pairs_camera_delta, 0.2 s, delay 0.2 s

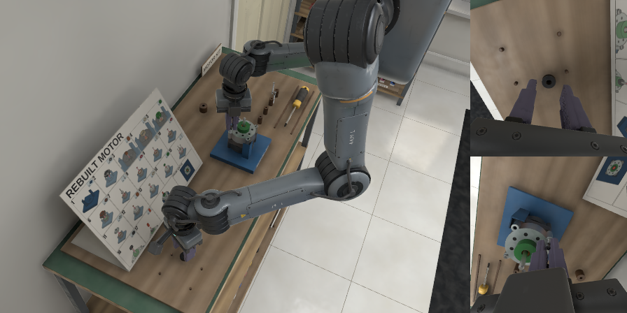R -11 -95 1293, -7 63 77, -99 5 -13, 8. L -131 238 1124, -6 63 77, -64 -62 45, 37. Base. Camera 1087, 6 -63 -78

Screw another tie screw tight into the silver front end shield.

R: position x=-1 y=+7 z=+9 rotation rx=+3.1 ry=-31.0 rz=-38.1 grip=-3 | L: position x=+0 y=+0 z=+0 | base forward=+0 left=+0 turn_left=+0.0
